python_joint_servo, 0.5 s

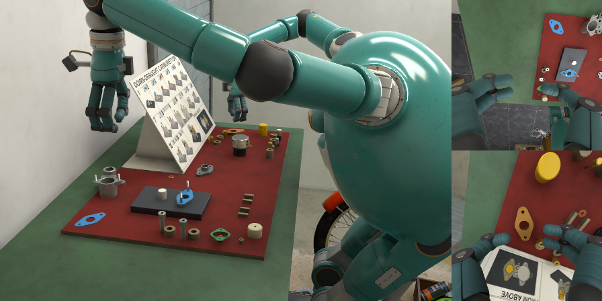R joints 89 92 -71 119 92 -77 -67, 435 -326 66, -1 -1 -100, -45 89 -1, 47, tips 0 -33 130, 12 31 130, -12 31 130. L joints 120 85 -73 72 -79 108 -72, 542 435 298, 0 0 -100, 3 -100 0, 40, tips 0 29 129, 12 -28 130, -12 -28 131. Torso joints 392. Base. Camera 188 1229 610, 16 -91 -39, -98 -18 2
right.servo_j([1.562, 1.607, -1.236, 2.083, 1.605, -1.351, -1.173])
right.gripper.move(0.047)
right.move_thumb(0.000, -0.033, 0.130)
right.move_index(0.012, 0.031, 0.130)
right.move_middle(-0.012, 0.031, 0.130)
left.servo_j([2.101, 1.492, -1.272, 1.262, -1.378, 1.891, -1.253])
left.gripper.move(0.040)
left.move_thumb(0.000, 0.029, 0.129)
left.move_index(0.012, -0.028, 0.130)
left.move_middle(-0.012, -0.028, 0.131)
torso.move(0.392)
base.move(0.000, 0.000, 0.000)

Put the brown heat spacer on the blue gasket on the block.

right.servo_j([1.497, 1.582, -1.257, 2.054, 1.545, -1.277, -1.202])
right.move_thumb(0.000, -0.033, 0.129)
right.move_index(0.012, 0.032, 0.130)
right.move_middle(-0.012, 0.032, 0.130)
left.servo_j([2.101, 1.492, -1.272, 1.264, -1.378, 1.889, -1.254])
